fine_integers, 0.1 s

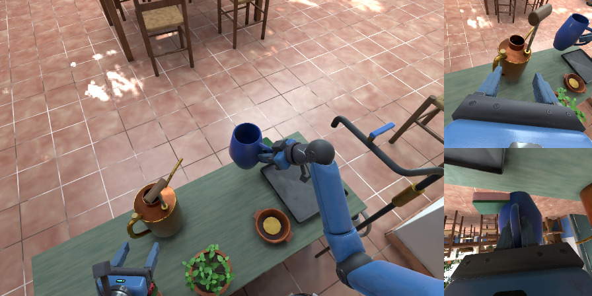R 637 -228 182, 64 26 -72, -41 91 -4, 18. L 515 233 257, 73 -43 -53, -50 -87 1, 66. Camera 293 110 902, 51 -25 -82, -47 -88 -2
63668,-22837,18161,-5231,23269,1519,1796,51479,23342,25715,24615,-6561,13532,6612

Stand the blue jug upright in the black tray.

59132,-26230,16850,-3665,23339,1382,20,51417,23356,25749,24618,-6557,13544,6612
